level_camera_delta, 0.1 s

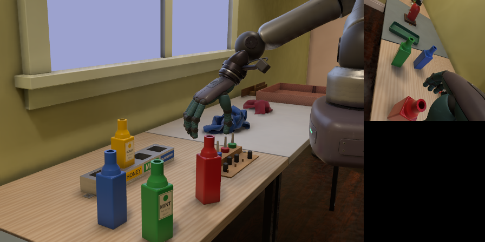R 76 268 997, 0 100 0, -91 0 -41, 75, tips 16 3 124, 21 94 125, 4 92 125, -12 93 122, -28 89 109. Base. Camera 458, 0 24 97, 100 -1 0

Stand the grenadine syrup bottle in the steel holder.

R500533500500500500490t499506500i500494500m500495500r500496500l500497500 B500500500
